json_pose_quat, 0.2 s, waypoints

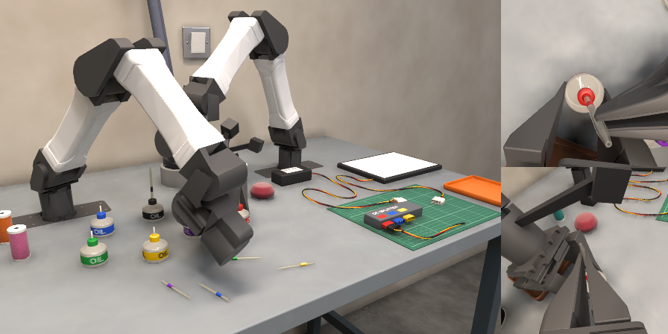R 299 -17 95, -58 74 -33, 79 61 -1, 4. L 291 -8 23, 42 10 -90, 25 -97 1, 41. Camera 957 -415 362, -80 52 -30, 54 84 1
{"right": {"position": [0.299, -0.017, 0.095], "rotation": [0.521, -0.361, -0.731, -0.252], "gripper": 0.004}, "left": {"position": [0.291, -0.008, 0.023], "rotation": [0.025, -0.968, -0.122, -0.218], "gripper": 0.041}}

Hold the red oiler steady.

{"right": {"position": [0.299, -0.017, 0.087], "rotation": [0.518, -0.358, -0.735, -0.252], "gripper": 0.003}, "left": {"position": [0.290, -0.008, 0.024], "gripper": 0.038}}
